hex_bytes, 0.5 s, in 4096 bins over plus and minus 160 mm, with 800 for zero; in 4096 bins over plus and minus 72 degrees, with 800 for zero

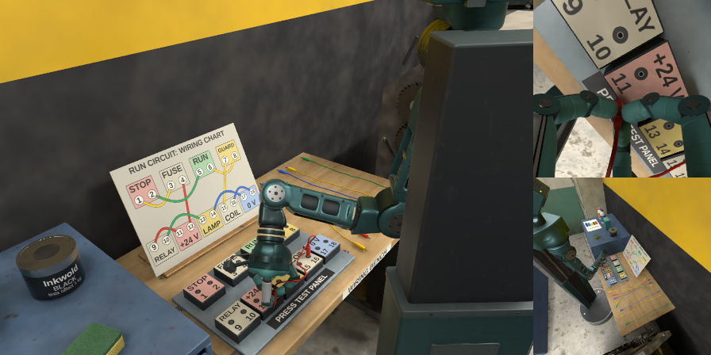R -16 699 693, 0 100 -1, 20 1 98, 8, tips 0 -14 137, 8 5 134, -12 7 136. Base. Camera 757, -2 48 87, 100 4 0

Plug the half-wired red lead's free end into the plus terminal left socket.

8007E6750800800800FFF80080080080080080080C80E80F800800800
